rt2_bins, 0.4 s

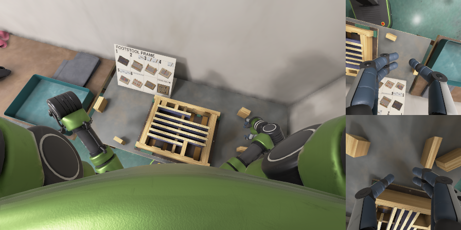R 312 -428 937, 2 -5 -100, -100 -7 -1, 38, tips 0 -28 146, 12 27 147, -12 27 147. L 304 418 1114, 0 0 -100, 15 99 0, 22, tips 0 21 146, 12 -18 146, -12 -19 147. Base. Head 0 69. Camera 87 0 1778, 36 0 -93, 0 -100 0

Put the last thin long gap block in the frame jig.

0 81 120 103 136 128 95 177 128 128 128 128 128 128 128 128 128 128 128 128 128 128 128 211 128 128 128 128 128 128 128 128 128 128 128 128 128 128
